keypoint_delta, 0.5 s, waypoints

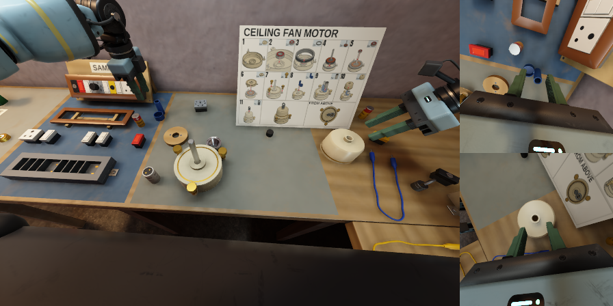R 395 311 293, -48 86 15, 30 0 95, 40. L -305 320 476, -1 100 0, 2 0 100, 40. Base. Camera 1243, 0 82 57, 100 0 0

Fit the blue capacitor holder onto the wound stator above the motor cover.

R500500500500500500500500500 L495501507497499502505500502 B500500500
